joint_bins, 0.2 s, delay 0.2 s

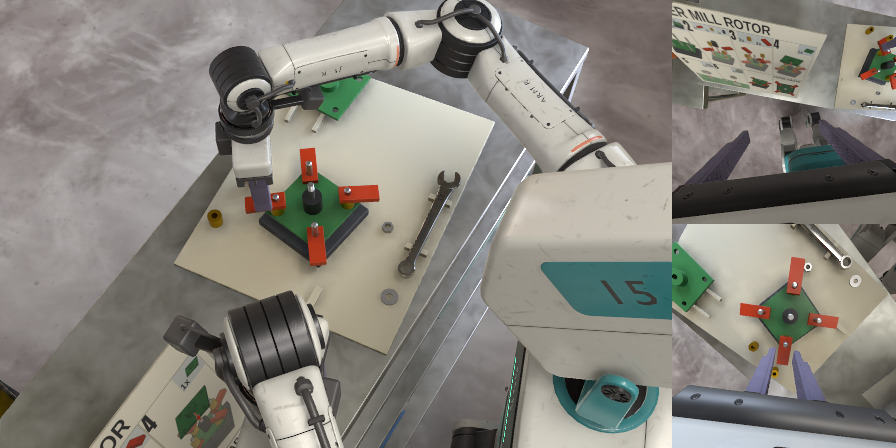R joints 98 45 -86 83 -86 100 19, 524 -283 105, 0 0 -100, -32 95 0, 32. L joints 153 25 -113 89 145 -101 57, 353 118 346, 0 0 -100, 0 -100 0, 128. Torso joints 313. Base. Camera 235 343 1221, 14 -47 -87, -97 -23 -3

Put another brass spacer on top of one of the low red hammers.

122 107 125 89 122 121 108 77 128 128 128 128 128 128 128 255 128 128 128 128
